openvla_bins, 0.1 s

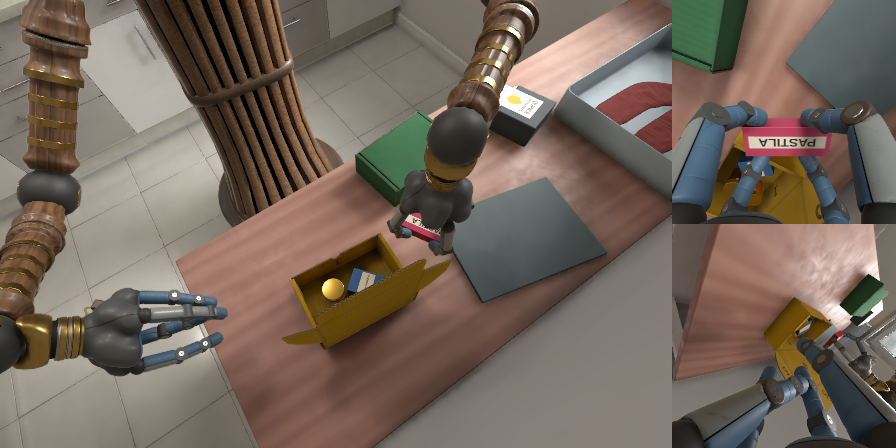R -239 178 629, 75 7 65, 58 -55 -60, 0, tips 0 29 159, 32 5 190, -1 36 190, -32 4 189. L 192 5 742, 7 45 89, 96 -27 6, 65, tips 0 43 178, 43 0 178, -1 -41 178, -42 0 178. Base. Camera 1575, -8 -46 -89

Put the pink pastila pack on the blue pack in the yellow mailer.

128 128 128 128 128 128 0 128 128 128 128 128 128 128 128 128 128 128 128 115 134 126 130 136 140 65 128 128 128 128 128 128 128 128 128 128 128 128 128 128 128
